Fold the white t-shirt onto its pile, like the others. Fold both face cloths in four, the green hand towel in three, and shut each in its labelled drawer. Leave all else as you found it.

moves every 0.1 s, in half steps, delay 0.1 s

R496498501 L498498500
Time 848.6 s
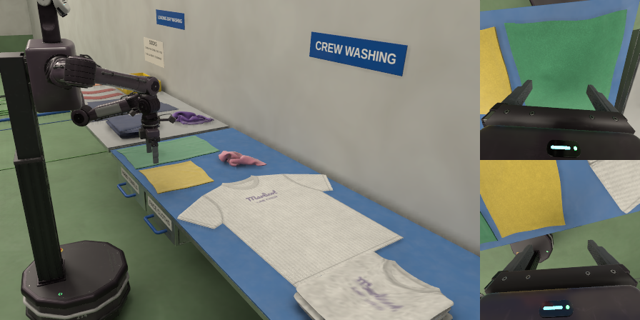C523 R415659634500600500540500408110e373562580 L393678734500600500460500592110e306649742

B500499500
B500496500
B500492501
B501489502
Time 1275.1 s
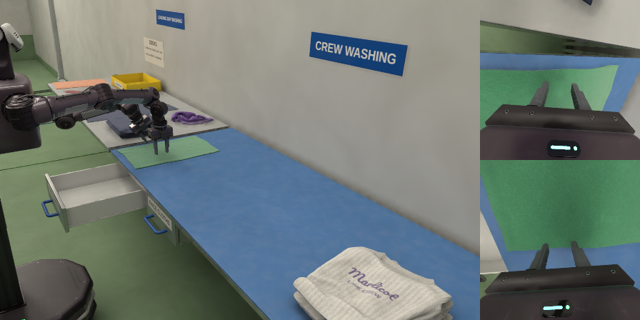C523 R408687715500600500584500555045e362602656 L385689768540587528573451548045e282653743

hold
hold
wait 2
L497496496
L499496494
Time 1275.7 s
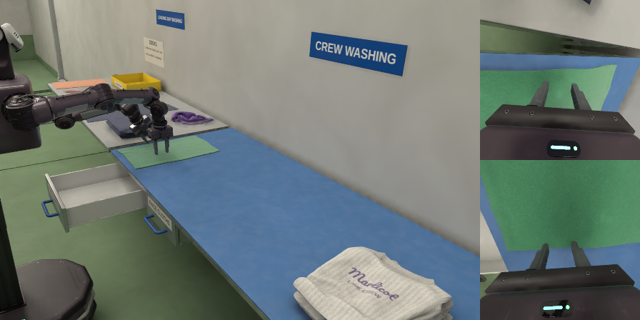C523 R408687715500600500584500555045e362602656 L386689768541586528572450548045e281653744

hold
hold
hold
Le506486509
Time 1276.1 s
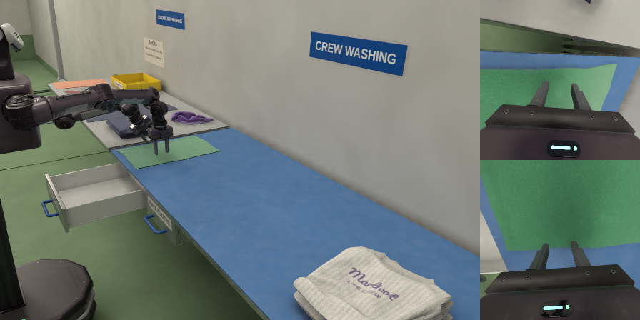C523 R408687715500600500584500555045e362602656 L386689767541586528572450548045e281653743

Le506470523
L498496498e506458532
Le506454532
Le506452532
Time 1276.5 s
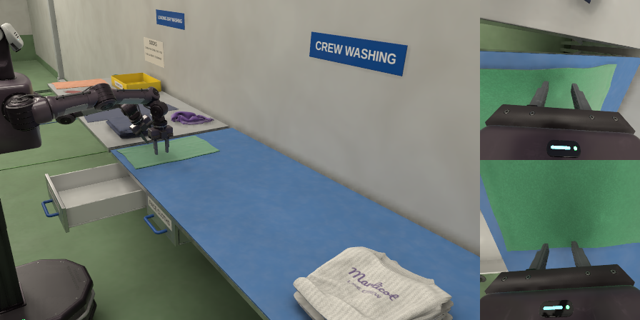C523 R408687715500600500584500555045e362602656 L386689767541586529572450548045e281648748

Le507452527
Le508450525
Le510450521
Le507452519
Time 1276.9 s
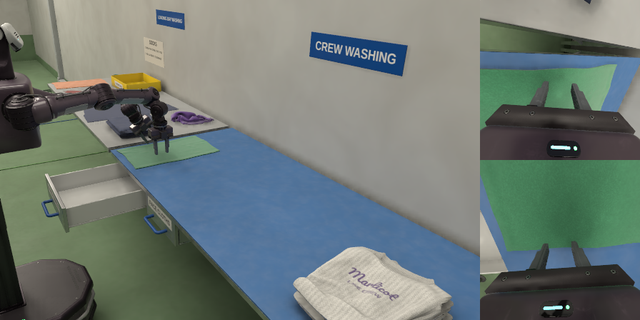C523 R408687715500600500584500555045e362602656 L386689767541586529572450548045e281638755

Le511452514
Le512448512
Le514450508
Le513450506
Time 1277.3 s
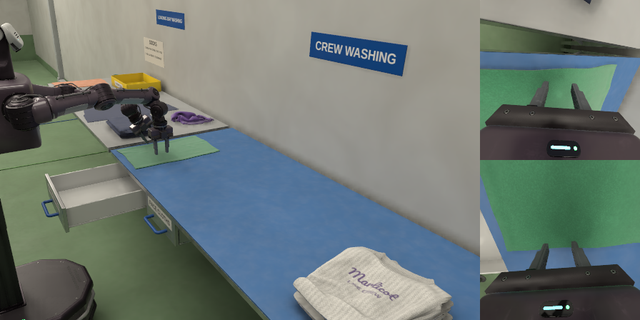C523 R408687715500600500584500555045e362602656 L386689768541586529572450548045e282627759

Le516450501
Le516448499
Le517452495
Le519454491
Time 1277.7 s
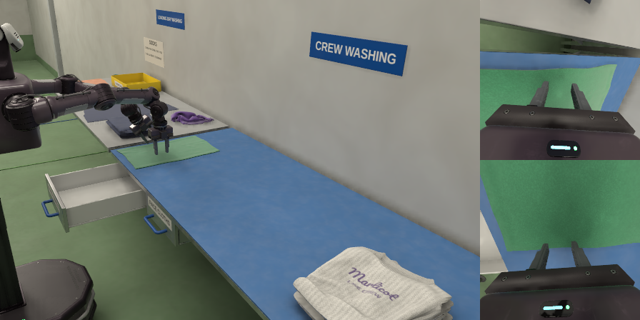C523 R408687715500600500584500555045e362602656 L386689768541586529572450548045e285613761

L499498496e521452490
Le524452486
Le523452482
Le519462482
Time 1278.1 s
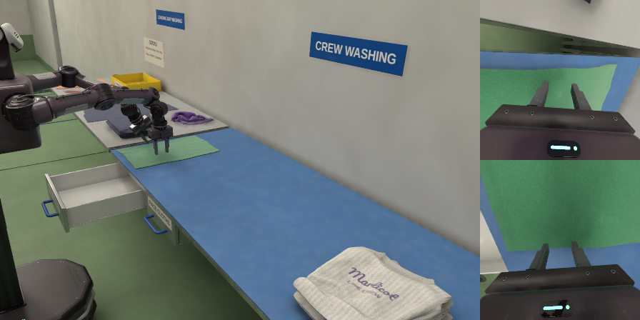C523 R408687715500600500584500555045e362602656 L386689767541586528572450548045e287604759

hold
hold
hold
hold
L493498497497500507500
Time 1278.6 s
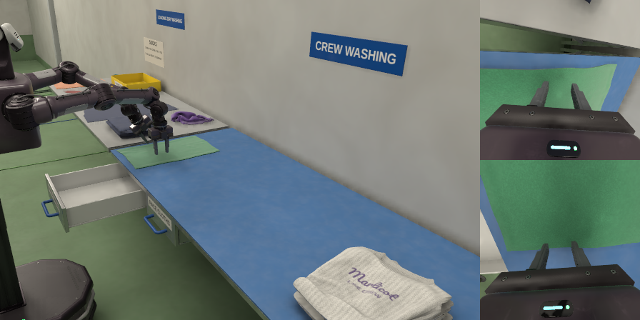C523 R408687715500600500584500555045e362602656 L386689767541586528572450548045e289599757

L489496494492500512500
L488496490489500516500
L486496490485500521500
L484494489484502523500
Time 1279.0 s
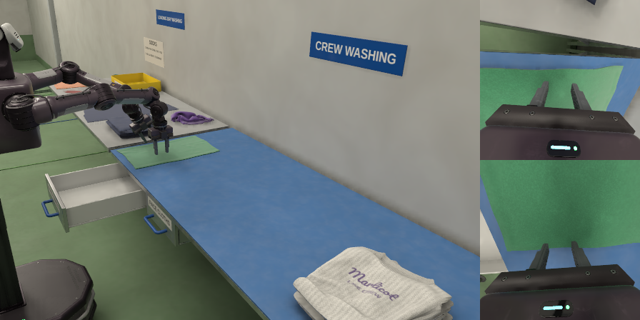C523 R408687715500600500584500555045e362602656 L384689767534591524576458550045e290598756

L482494489486500523500
L482494489486500523500
L482496489486500523500
L482496489486500523500
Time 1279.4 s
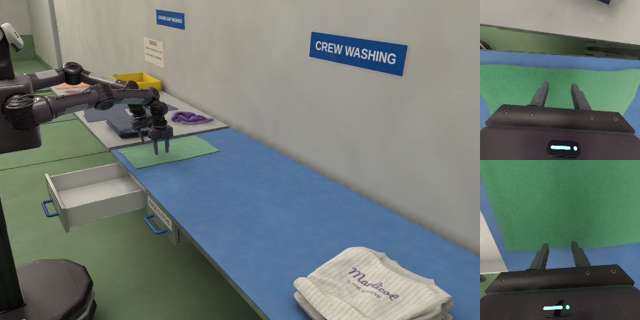C523 R408687715500600500584500555045e362602656 L381688765517598512582479553045e297599750

L482494489485500521500
L484494491487500517500e547520435
L488494490492500512500e541522442
L493492493e524520463
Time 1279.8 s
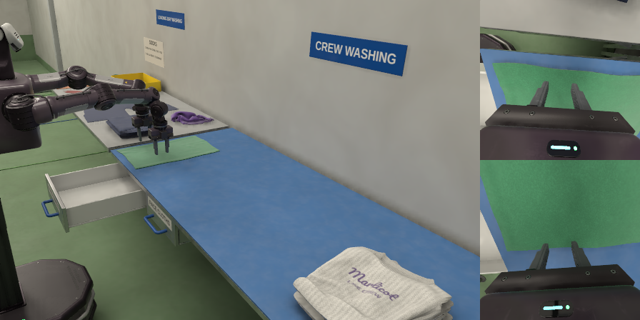C523 R408687715500600500584500555045e362602656 L378687763501600500584499555045e308602736

Le512514486
hold
hold
hold
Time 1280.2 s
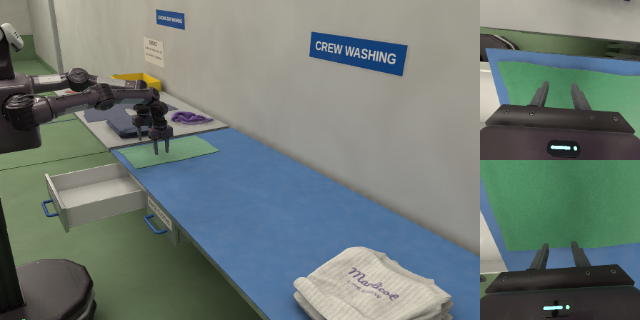C523 R408687715500600500584500555045e362602656 L378687763500600500584500555045e308603735

hold
L491500495
L487500494
L487500494
hold
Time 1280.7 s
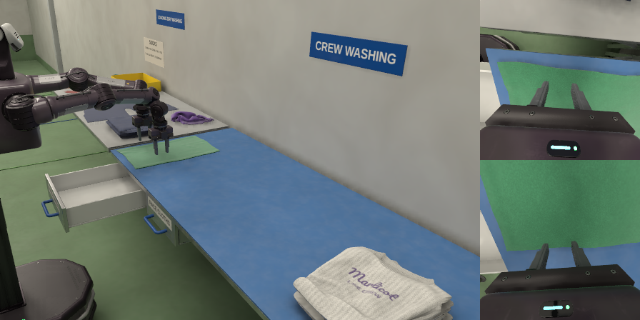C523 R408687715500600500584500555045e362602656 L377687762500600500584500555045e307602737

hold
hold
R495502493 L493502497
R495514493e493524507 L493514497e508524488
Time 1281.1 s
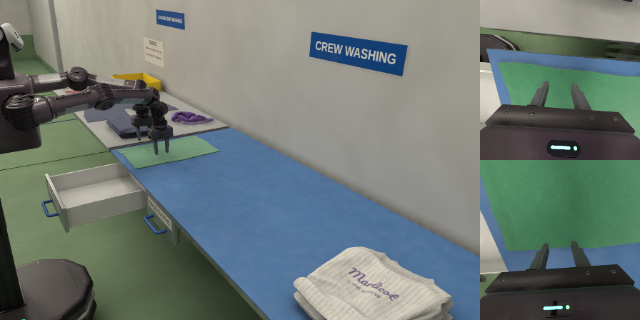C523 R408687715500600500584500555045e362602656 L377687763500600500584500555045e307602737

R495530493e493538507 L493530495e506538491
R495540495e493546507 L493538497e506546491
R495536495e493546507 L494536499e506546491
R495526495e495538505 L493526497e505538491
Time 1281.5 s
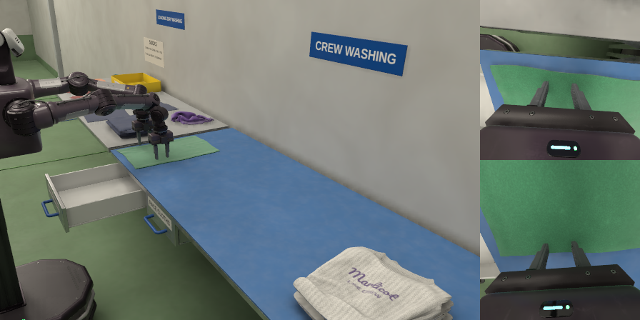C523 R408695715500600500584500555045e362608656 L377694763499600500584500555045e307608737

Re495522505 L493510495
hold
hold
hold
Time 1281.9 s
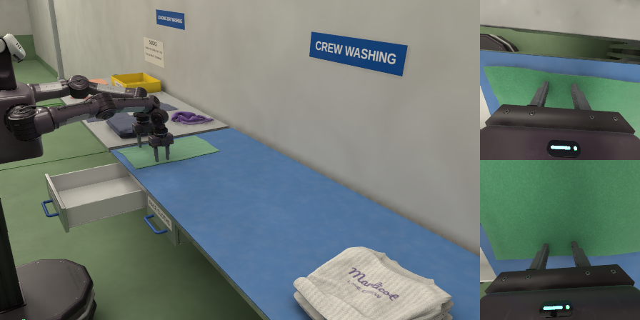C523 R408696715500600500584500555045e362612656 L377697763500600500584500555045e307612737

hold
hold
R495502493 L493502497
R495504493 L493504495
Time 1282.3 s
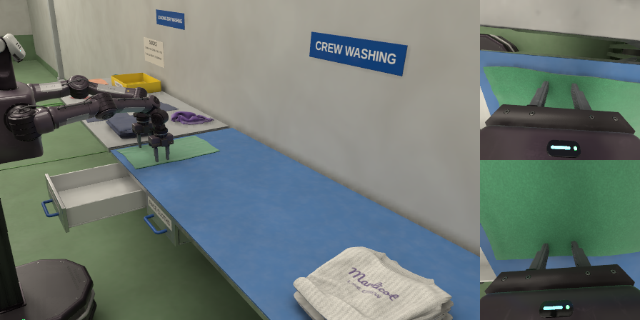C523 R408697715500600500584500555045e362612656 L377697763500600500584500555045e307612737

R495506495 L493506495
R495506495 L493506497
R495508495
R495508495 L493506497
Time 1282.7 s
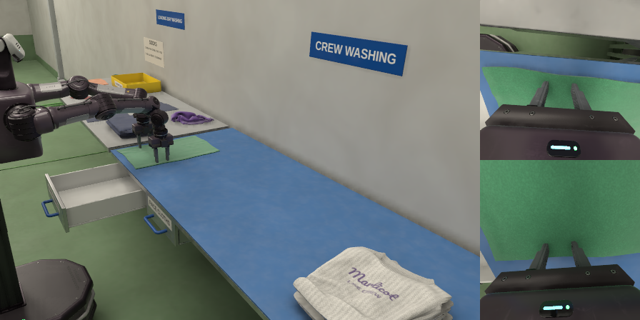C523 R408698715500600500584500555045e362612657 L377698762500600500584500555045e307612737

hold
hold
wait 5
R495508495500500500490 L493506497498500500490
R495508495500500500490 L493506497498500500490
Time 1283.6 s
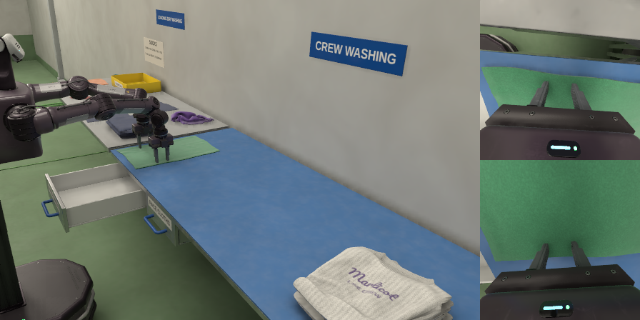C523 R408698715500600500584500555045e361613657 L377698762500600500584500555045e308613737

R495506495500500500490 L493506497500500502490
hold
L493504497500500500490
R495508495500500500490 L491504497500500500490
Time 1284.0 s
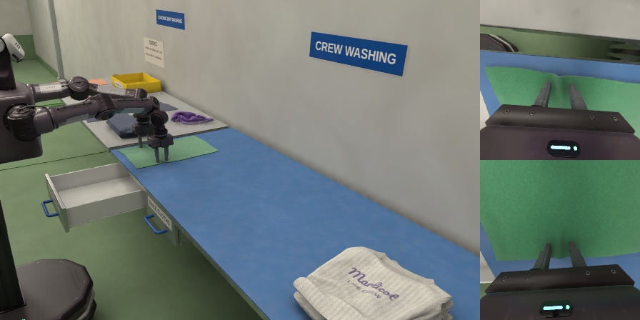C523 R408698715500600500584500555035e361613657 L377698762500600500584500555035e308613736

R495508495500500500490 L491506497500500500490
R495506495500500500490 L493506497500500500490
R495506495498500500490 L493504497500500500490
R495508495498500500490 L493506497500500500490
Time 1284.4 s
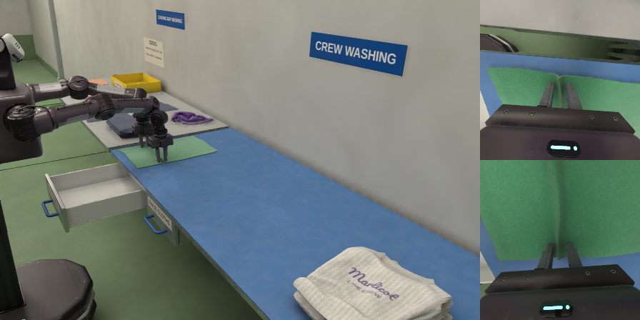C523 R408698715500600500584499555025e362613656 L377698762500600500584500555017e307613737

R495508495500500500490 L493506497498500502492
R495506495500500500492 L493504497500500502493
R497506492500500502495
R497508494 L493506497
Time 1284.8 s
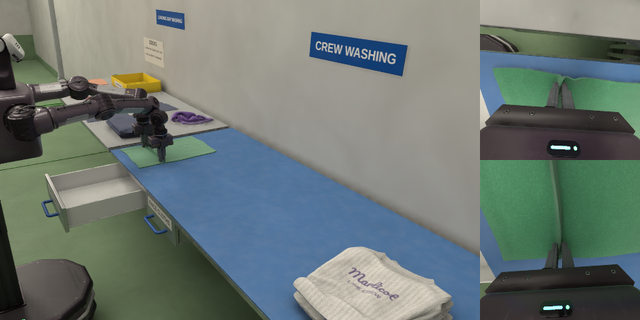C523 R408698715500600500583500555005e361613657 L377698762500600500584500555005e307613737

hold
hold
L493506497498500500490
R497506494500500500490
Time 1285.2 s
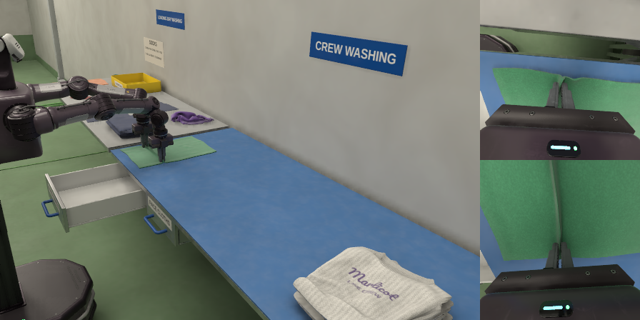C523 R408698715500600500583500555005e361613657 L377698762500600500584500555004e308613737

L493508497
hold
L493506497
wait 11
R497504492
R497498492e498498502 L493498497e505502493
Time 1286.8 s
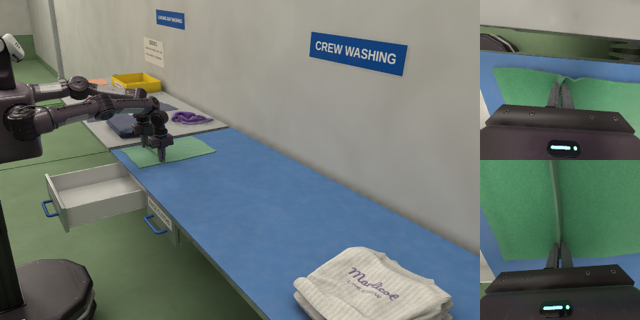C523 R408698715500600500583500555004e361613657 L377698762500600500584500555004e308613737

R497488494e497490505 L493488497e505490493
R495476495e495482505 L493478497e505482493
R495464493e495474505 L493464495e505474493
R494456491e495468505 L493454495e505466491
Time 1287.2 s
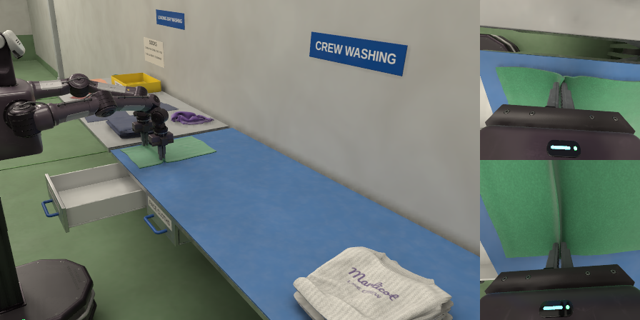C523 R409693716500600500583500555004e362607656 L377693763499600499584501555004e307607737

R493450493e495464505 L491448497e506464491
R495456493e493468507 L493456497e506468491
R495462493e493474507 L493464497e506472491
R495466495e493476507 L493466495e506476491
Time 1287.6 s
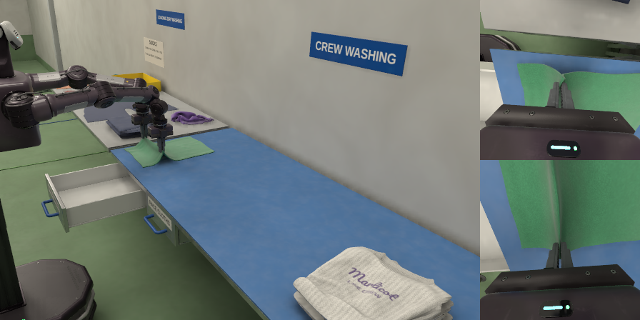C523 R408683715500600500583500555004e362598656 L377683762500600499584501555004e307598737

R495470493e493478507 L491468497e506480491
R495462493e493472507 L491462497e506472491
R495460493e493470507 L491462495e506468491
R495460493e494470509 L491460495e506468491
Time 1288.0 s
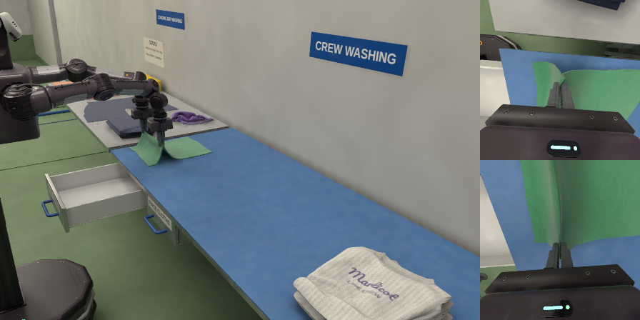C523 R409676715500600500583500555004e362592656 L377676763500600499584501554004e307592737

R495458493e493468507 L493458495e506468491
R493462493e493474507 L493462497e506474489
R495468493e494480509 L493468495e508480488
R495470493e494480509 L493470495e508478488
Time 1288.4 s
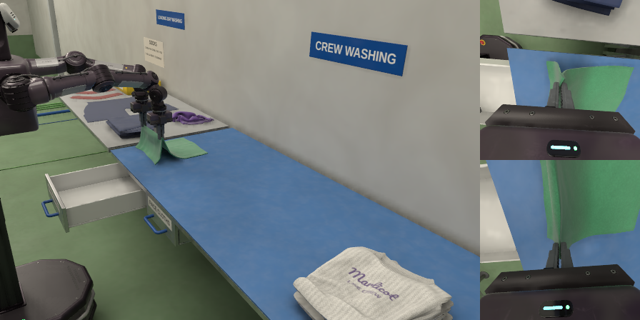C523 R408668715500600500583500555004e362583656 L377668763500600499584501555004e307584737

R495466493e494474509 L491466495e506474491
R495458493e493468507 L491458495e506468491
R493460493e493470507 L491460497e506470491
R492464491e493476507 L491464495e506476489
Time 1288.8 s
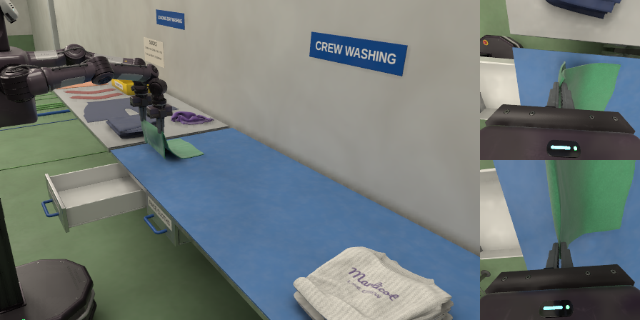C523 R409659716500600500583500555004e362575656 L377660763500600499584501555004e307576737

R495464493e494476509 L493464495e508476488
R495468493e492476510 L491468497e508476488
R493462493e494472509 L491462495e506472491
R495458493e493470507 L491458495e506468491
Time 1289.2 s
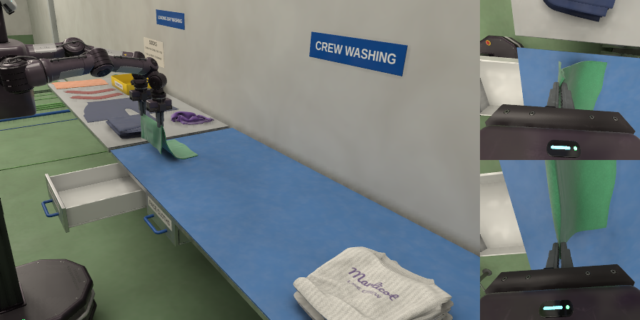C523 R408651716500600500583500555004e362566656 L377651763500600499584501554004e307566737

R494460491e493472507 L491460495e506470489
R492464491e494474509 L491464495e508474488
R495460493e492470510 L491460495e508470488
R495458493e492468510 L491458495e506468489
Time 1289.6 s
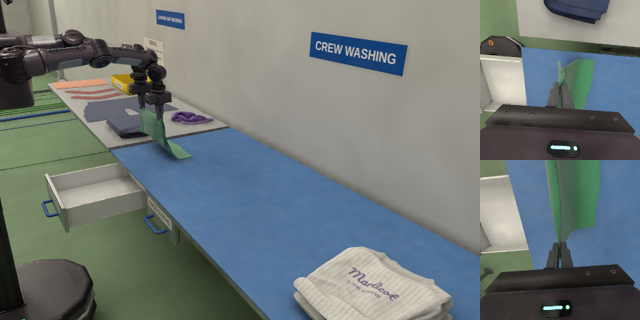C523 R408643715500600500583500555004e362559656 L377643763500600499584501555004e307559737

R493458493e493468507 L491458495e506468489
R492462491e493472507 L491462495e506472489
R494468491e492478510 L491468495e508476488
R494478491e492484512 L491478495e508482488
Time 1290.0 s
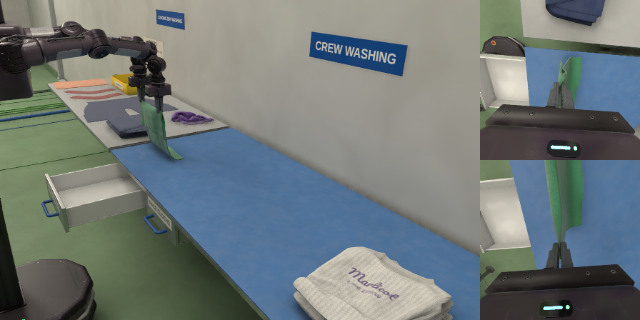C523 R408635716500600500583500555004e362550656 L377635763500600499584501555004e307550737

R493488493 L491488497
R493496493
hold
L493494495
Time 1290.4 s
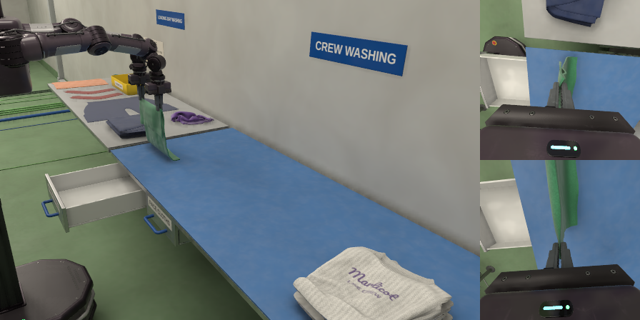C523 R408633716500600500583500555004e362547656 L377633763499600499584501554004e307547737

hold
hold
hold
hold
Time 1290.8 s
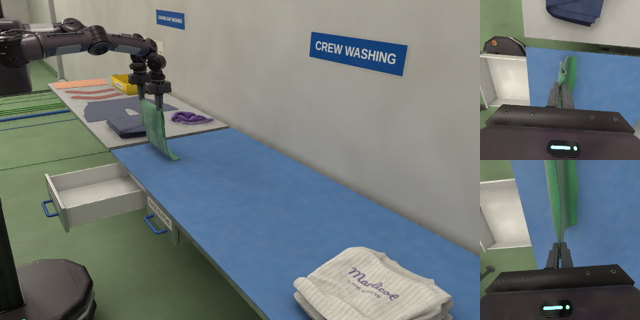C523 R408633716500600500583500555004e362547656 L377632763500600499584501554004e307547737

hold
hold
hold
hold
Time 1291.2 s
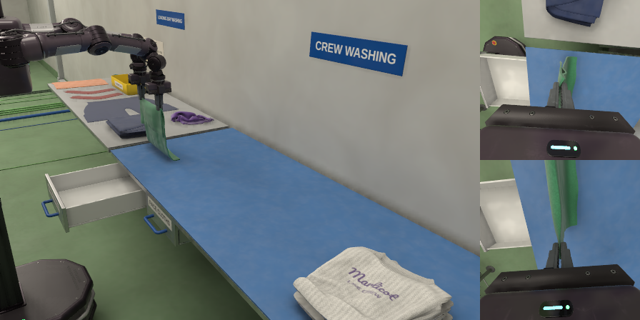C523 R409633716500600500583500555004e362547656 L377632763500600499584501554004e307547737

hold
hold
hold
R487488484 L484488491502498500500
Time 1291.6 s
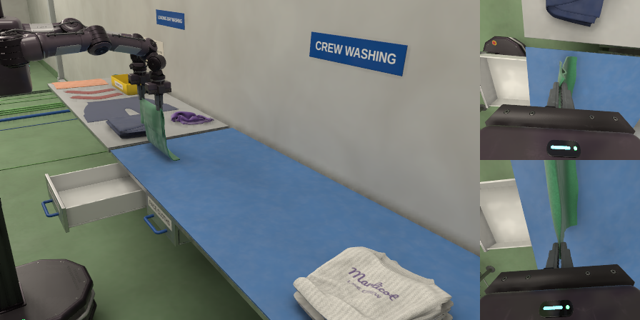C523 R408633716500600500583500555004e362547656 L377632763500600499584501554004e307547737

R482474477500502498500 L477476484
R474462470502502498500 L470464477502500498500
R467458465502500498500 L467456471504500497500
R467460463502500498500 L466458467504500497500e466460528
